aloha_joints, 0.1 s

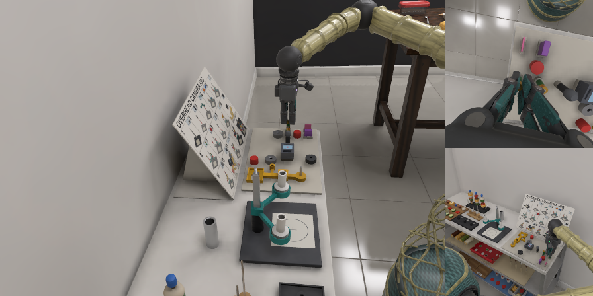R joints 105 55 76 112 97 85 -116, 688 -249 846, 0 0 -100, 14 99 0, 8. Torso joints 494. Camera 706 971 1529, 16 -82 -55, -99 -14 -8
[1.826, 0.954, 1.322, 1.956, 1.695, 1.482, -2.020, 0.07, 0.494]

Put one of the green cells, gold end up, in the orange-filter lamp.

[1.845, 0.953, 1.344, 1.953, 1.719, 1.513, -2.020, 0.05, 0.493]
